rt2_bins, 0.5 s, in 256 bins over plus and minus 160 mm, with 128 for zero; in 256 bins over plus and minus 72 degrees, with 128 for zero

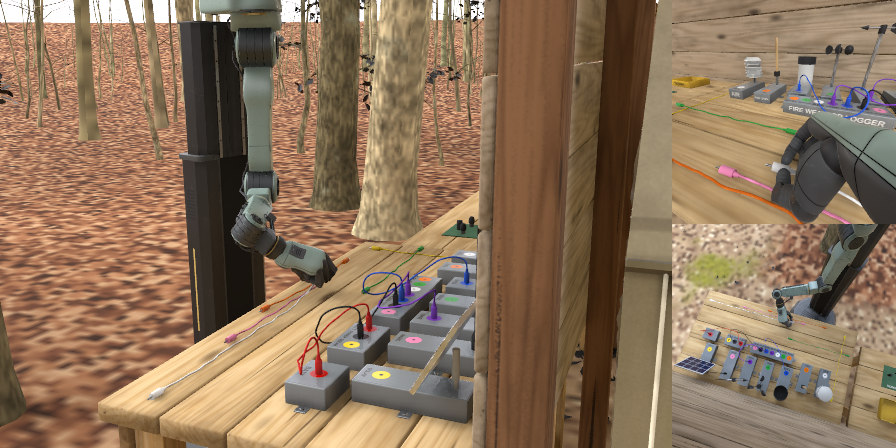R 403 -72 26, -18 55 -82, 91 41 8, 0, tips 22 41 129, 24 67 131, 8 52 78, -13 50 70. Base. Camera 1784 -1373 625, -69 69 -23, 71 71 -2

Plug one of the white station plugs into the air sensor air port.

0 143 169 150 106 128 134 255 128 128 128 128 128 128 128 129 127 128 129 126 128 128 128
